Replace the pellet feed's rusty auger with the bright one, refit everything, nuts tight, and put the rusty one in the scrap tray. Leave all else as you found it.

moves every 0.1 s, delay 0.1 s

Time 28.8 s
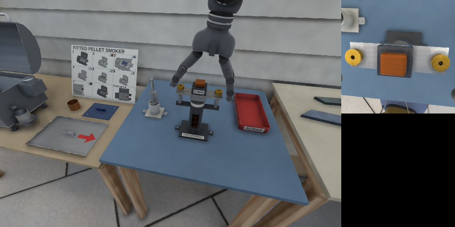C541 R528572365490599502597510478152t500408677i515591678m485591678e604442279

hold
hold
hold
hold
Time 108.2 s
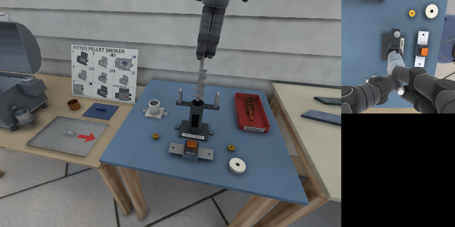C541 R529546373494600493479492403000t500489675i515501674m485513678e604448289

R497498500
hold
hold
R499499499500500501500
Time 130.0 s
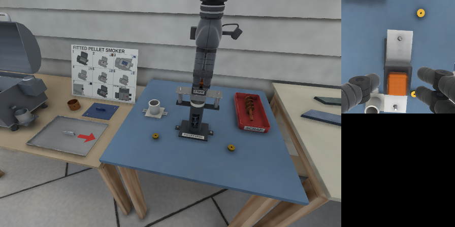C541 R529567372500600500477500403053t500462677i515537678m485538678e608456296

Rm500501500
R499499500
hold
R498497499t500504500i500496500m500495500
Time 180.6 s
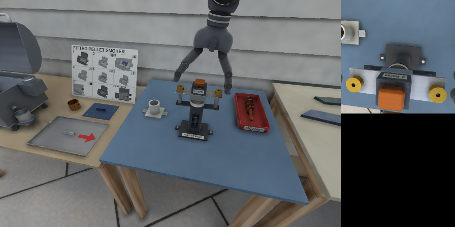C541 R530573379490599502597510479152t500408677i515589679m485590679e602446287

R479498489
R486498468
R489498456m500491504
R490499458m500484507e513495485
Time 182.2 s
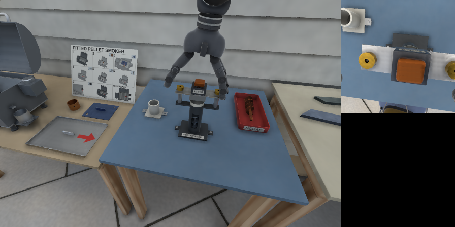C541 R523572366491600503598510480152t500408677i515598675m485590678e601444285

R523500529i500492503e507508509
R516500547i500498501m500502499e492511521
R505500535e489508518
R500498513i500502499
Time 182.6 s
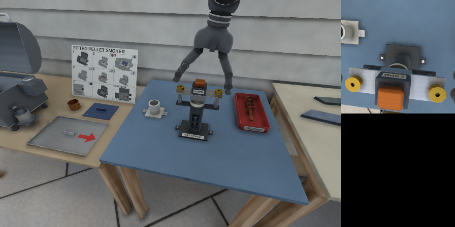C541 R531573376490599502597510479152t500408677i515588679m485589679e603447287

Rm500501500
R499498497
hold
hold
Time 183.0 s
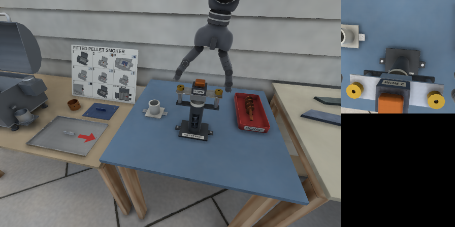C541 R531573379490599502597510479152t500408677i515590678m485591678e602447288

R498489500500504499500t500508500i500491500m500491500
R498477499500508499500t500512500i500488500m500488500
R498466498500512499500t500511500i500488500m500489500
R499460498500514498500t500509499i500489499m500490499
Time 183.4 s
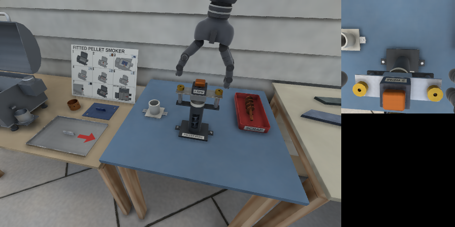C541 R531567379491600503595509471140t500418677i515580678m485581679e601446286

R500457498499516498500t500507500i500489500m500490500
R500458498499516498500t500506500i500489500m500490500e486487485
R501461497499514498500t500506500i500488500m500489500
R502465496499512498500t500507500i500488500m500489500
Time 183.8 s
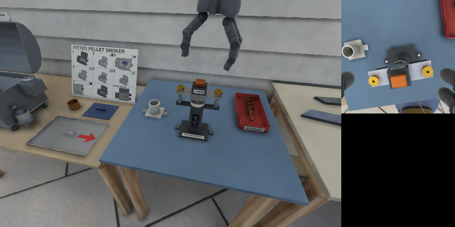C541 R532549379494600504586507450119t500426677i515567678m485569679e598440279

R504474495499510499500t500507500i500488500m500489500
R506483494499508499500t500508500i500488500m500489500
R509496493499508499500t500508500i500488500m500489500
R509508491499508499500t500509500i500488500m500489500
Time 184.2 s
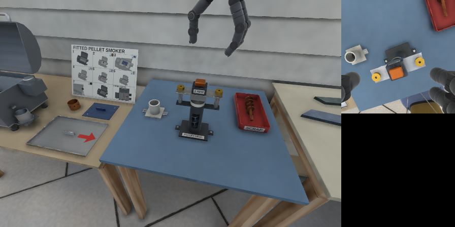C541 R535540377496600503578505438096t500435677i515553678m485556678e596437274

R510522490499511498500t500509500i500488500m500488500
R511532490499513498500t500510500i500488500m500488500
R510537491498515498500t500509500i500488500m500488500e517513513
R510537491498515499500t500510500i500495500m500488500e516513514
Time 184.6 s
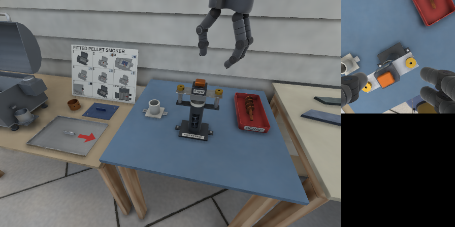C541 R540550373498600502567503426071t500446677i515539678m485542678e602439275

R507532492499513499500t500511500i500495500m500494500e515513514
R505526494499511499500t500512500i500496500m500494500e513513513
R503520496499508499500t500512500
R502513497499505499500t500501500i500499500
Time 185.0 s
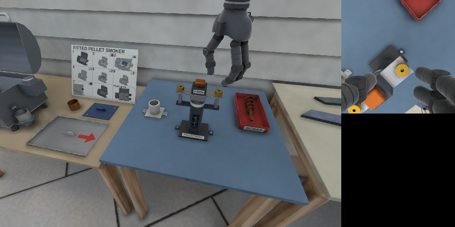C541 R543563370500600501553501415053t500457677i515533678m485534678e608445280

Rt500504499i500495499m500495499
R499501499500501500500i500499500m500499500
Rt500508499i500496500m500496499
Rt500503500i500502500m500501500
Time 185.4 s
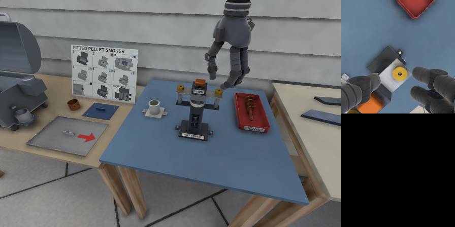C541 R544566369500600500549500413042t500464676i515529678m485529678e609446282

Rt500502500i500499500m500499500
Rt500501500i500502500m500502500
R498498499
R499497498
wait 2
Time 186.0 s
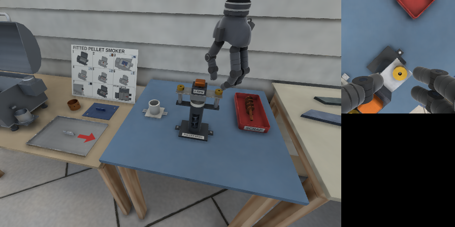C541 R544566369500600500549500413040t500468676i515530678m485530678e609446282

R498499500
hold
R498504500t500504500i500495500m500495500
R499512499
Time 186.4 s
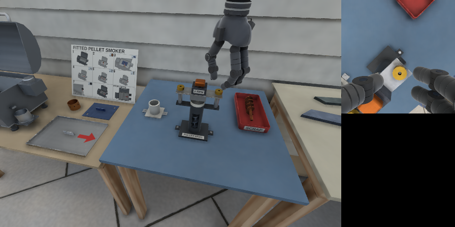C541 R544566369500600500549500413039t500468676i515530678m485530678e609446282

R499518499t500504500
R499519500501500500500t500504500i500495500m500495500
R499515500t500504500i500495500m500495500
R499509499t500504500
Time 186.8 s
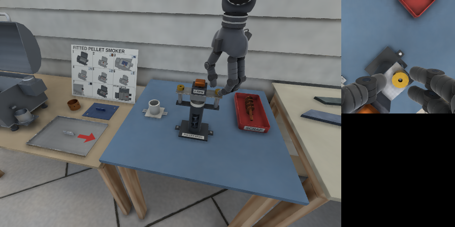C541 R544574369500600500549500413028t500473676i515524678m485524678e611449285

R498503499t500504500i500495500m500495500
Rt500504500i500495500m500496500
Rt500504500m500496500
Rt500504500i500499500m500496500
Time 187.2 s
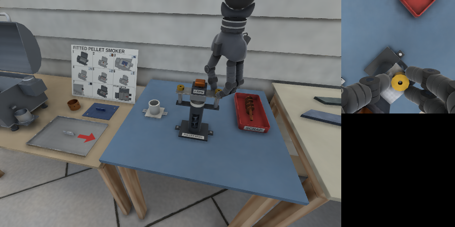C541 R544575369500600501549500413018t500478676i515519678m485519678e611450287

Rt500504500i500501500m500501500
Rt500508497i500492497m500494498
Rt500517493i500484494m500486495
R499500499500502499500t500524488i500477491m500479491
R499499499500506499500i500479492m500480492e499500501
R499498499500514500500t500524489i500480492
R499498499500524500500
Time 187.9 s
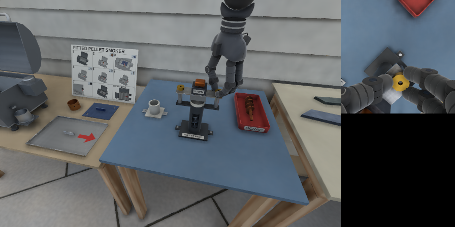C541 R544575369500600501545500411012t500482675i515516677m485517677e611450287

R499498500500532500500e508508506
R498498500500537500500
R498498499500538500500i500484493m500478491
R497499499500536500500e509510507
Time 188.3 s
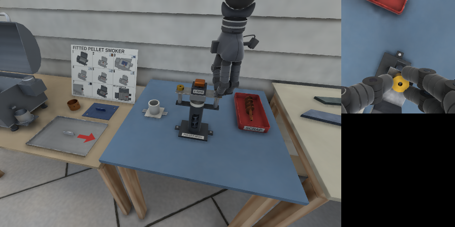C541 R544575369500600500505500400012t500482675i515513677m485519678e614453288

R496499499500532500500t500523489i500488494m500476490
R495498500501525500500
R495499500501516500500
R495499500500508500500i500490496m500475490
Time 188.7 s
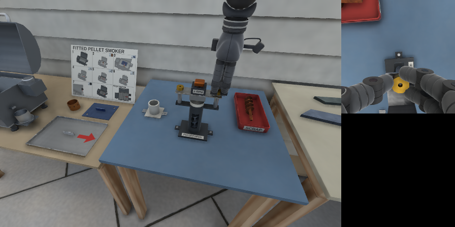C541 R545575369500600500461500408010t500482675i515510676m485520678e617456290

hold
Ri500493497m500474489
hold
hold
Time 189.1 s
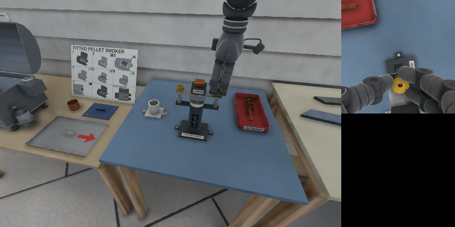C541 R545575369500600500455500410010t500482675i515509676m485520678e618457291

R495498501500494500500t500512495i500496498m500486495
R494497501500489500500t500499500i500499500m500499500
R494497501500492500500t500498500i500501500m500501500
Rt500498500i500502500m500503500
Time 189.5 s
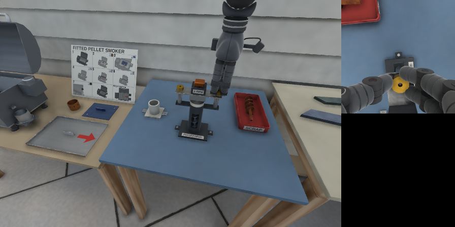C541 R545575369500600500464500407013t500480676i515511677m485521678e617456291

Rt500497500i500503500m500504500
R496499500501500500500t500496500i500509500m500505500
Rt500495501i500511501m500502500
R497499500t500497501i500512501
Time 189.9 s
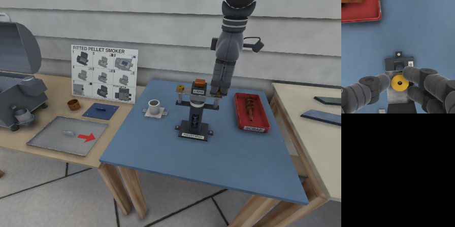C541 R544575369500600500465500406022t500476676i515517677m485525678e617456290

R498496500t500496501i500512501m500502500
R499482499500499500500t500494500m500505500e496492492
R496467499500496500500t500494500i500504501e490484486
R483462502500492500500i500501500e481483490
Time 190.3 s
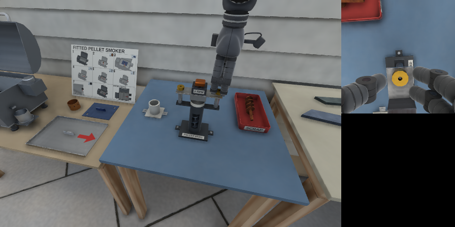C541 R544570369500600500466500406036t500471677i515530678m485528678e616455289

R469468506500488500500e471485500
R454481510500485500500e462490511
R444492512500483500500
R443504512500483500500
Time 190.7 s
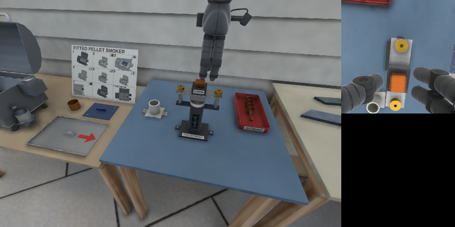C541 R530559373500600500484500401040t500468677i515530678m485530678e605448288

R450510510500485500500
R467515506500489500500
R483516502501492500500
R495511500501496501500
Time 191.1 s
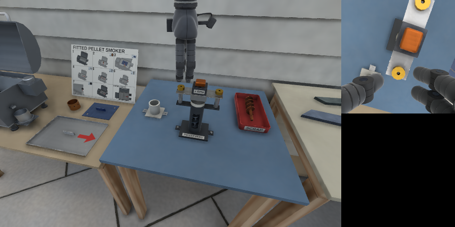C541 R513564376501600500504500400040t500468677i515530678m485530678e590449297

hold
hold
hold
R498508500t500505500i500496500m500495500e499503504
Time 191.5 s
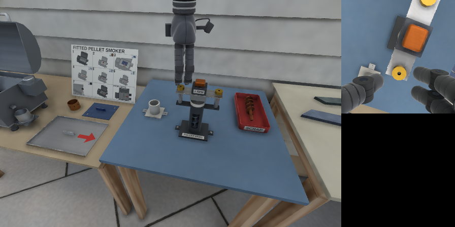C541 R512566376500600500506500400040t500468677i515530678m485530678e590450298

R499516500i500495500m500494500
R499520500t500505500m500494500
R499518499t500505500i500495500m500494500
R499512499t500505500i500495500m500494500
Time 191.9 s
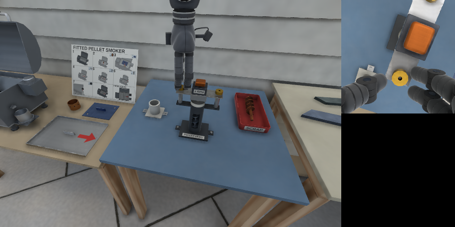C541 R512573377500600500506500400029t500473677i515526678m485525678e590452301

R499506499t500505500i500495500m500494500
Rt500505500i500495500m500494500
Rt500505500i500495500m500494500
Rt500501500i500495500m500494500
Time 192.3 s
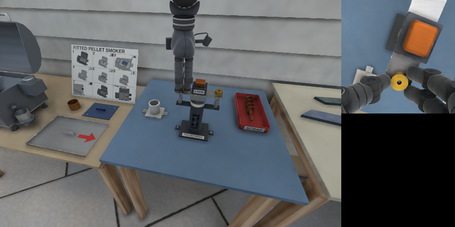C541 R512575377500600500506500400019t500478677i515520678m485519678e591454303

Ri500495500m500499500
Rt500507498i500497499m500495498
Rt500517493i500490496m500488495
R498501500500501500500t500526488i500483492m500481492
R499500499499505500500t500528486i500480491m500479491
R499499499500510500500t500526488
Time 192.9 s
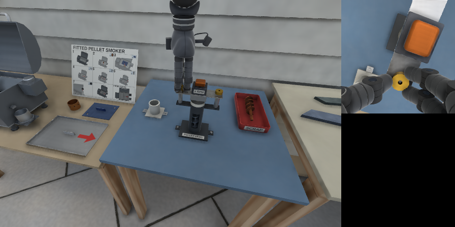C541 R512575377500600500505500400013t500481676i515518678m485516678e591454303

R499498499500520499500t500525488
R500498499500530499500e505508507
R499498499500536500500
R499498498500538500500
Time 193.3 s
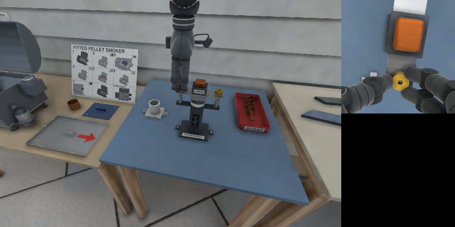C541 R512575376500600500478500403012t500482676i515517677m485515677e593456304

R499498498500537500500e507511510
R499498498500535499500
R499498498500528499500
R499498498500521500500
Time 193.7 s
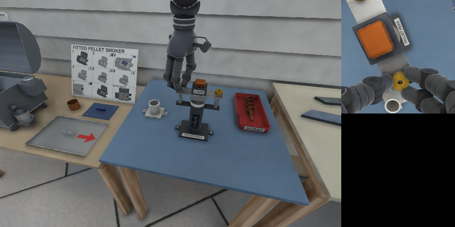C541 R512575376500600500431500427012t500482676i515517677m485515677e596461308

R498498498500511500500
R498498499500504500500
hold
hold
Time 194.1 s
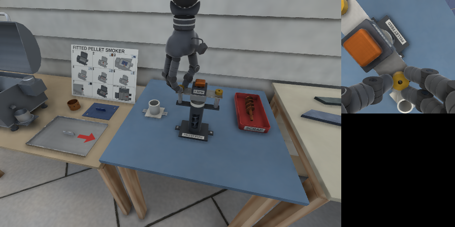C541 R512575376500600500419500442012t500482676i515517677m485515677e598463309

R498498499500496500500t500513495i500490497m500491497
R498498499500490500500t500501500i500499500m500499500e496496497
R498497499500477500500t500499500i500501500m500501500
R498498499500465500500t500498500i500502500m500503500
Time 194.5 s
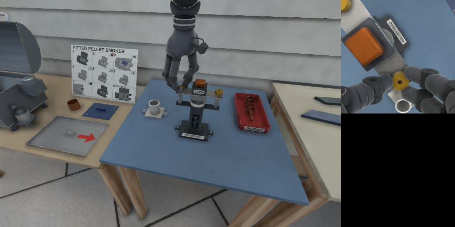C541 R512575376500600500421500439012t500481676i515518678m485515678e597462308

R498498499500458500500t500497499i500503499m500504499
R498499500500457500500i500503499e488487491
R498499500500457500500t500498499m500503500
R498499499500460500500t500499500i500501500
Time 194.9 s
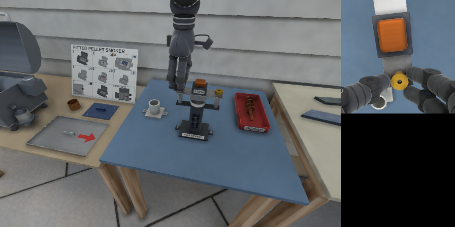C541 R512575376500600500461500408019t500477676i515520678m485518677e594457305

R499499499500475500500m500503500
R499500500i500501501m500503501
Rt500499501
hold
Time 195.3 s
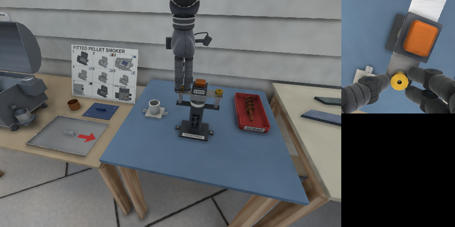C541 R512575376500600500506500400023t500476676i515522678m485522677e591454303

Rm500501500
hold
Rt500504500i500495500m500495500
Rt500505500
Rt500505500i500495500m500495500
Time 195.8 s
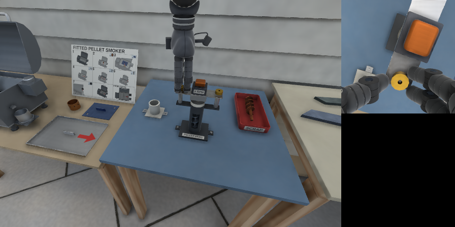C541 R512575376500600500505500400024t500476677i515523678m485523678e591454303

Rt500505500i500494500m500495500
Rt500500499i500499500m500494500
Rt500505498i500496498m500496498
Rt500515493i500488495m500490495
Rt500524489i500482492m500484492
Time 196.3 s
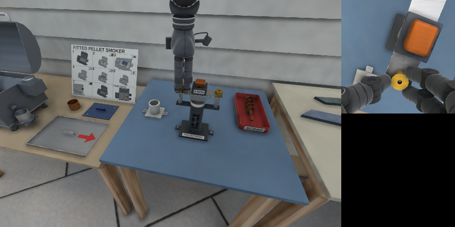C541 R512575376500600500505500400016t500479677i515518678m485517678e591454303

Rt500520492i500485495m500487495
R499499499500504500500t500518493i500486495
R499499499500510500500
R499499499500521500500
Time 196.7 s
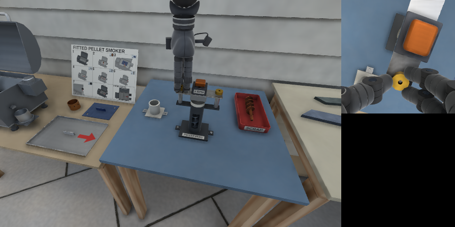C541 R512575376500600500501500400013t500481676i515517678m485516677e591454303

R499499499500530499500t500521491i500484494m500485494e506508507
R499499499500536499500t500523489i500483493m500483493
R498499499501539500500t500524489i500483493m500480492
R498499499500538500500t500525488i500483492m500479491e509512509
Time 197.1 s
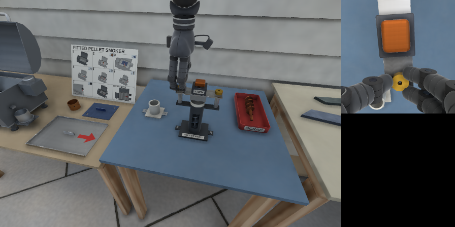C541 R512575376500600500458500409012t500481676i515515677m485517678e594457305

R498498499500535500500
R498499499500529499500i500484493
R498498500500521500500
R497498500500512500500
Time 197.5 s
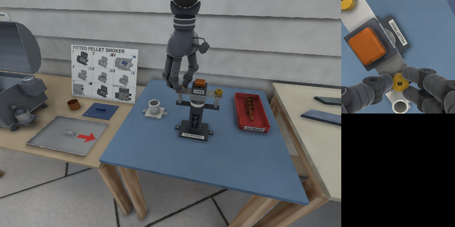C541 R513575376500600500425500434012t500481676i515514677m485517678e597462308

hold
hold
R497498500500494500500t500520491i500488495m500484493
R497497500500489500500t500507497i500496498m500494498
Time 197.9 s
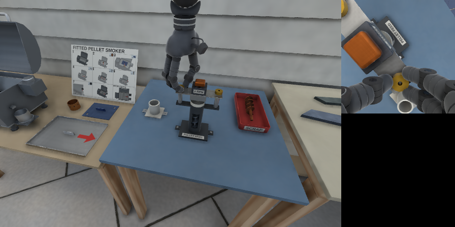C541 R513575376500600500419500442012t500481676i515515677m485517678e598463309

R497497500500492500500t500499500i500501500m500501500
Rt500498500i500502500m500502500
Rt500497500i500503500m500504500
Rt500497500i500503500m500505500
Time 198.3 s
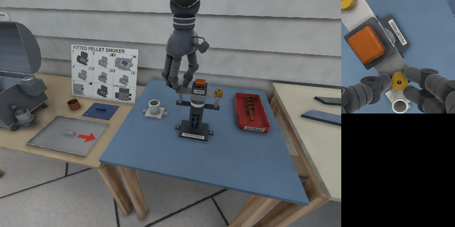C541 R512575376500600500425500434017t500478677i515518678m485519678e597462308

Rt500496500i500506500m500505500
R499493500t500494500i500508500m500506500
R499478499t500487500i500515500m500513500e496489490
R500464494t500480500i500521500m500520500e497481482
